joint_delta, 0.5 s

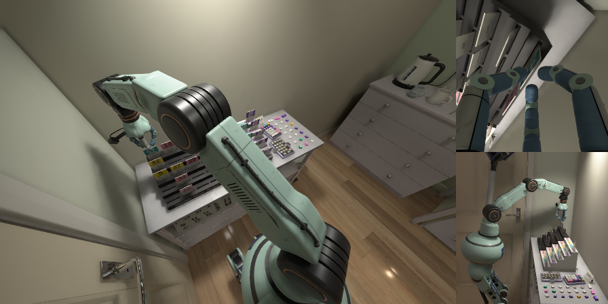R joints -25 42 57 -3 73 26, 571 266 1030, 0 0 -100, 100 0 0, 18, tips 0 -16 147, 15 9 146, -15 8 146. Torso joints 281. Base. Head -29 52. Camera 38 174 1525, 54 -30 -79, -48 -88 0

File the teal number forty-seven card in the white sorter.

R501507512500480500485t500508499i491495498m507496498 B500500500 E500500
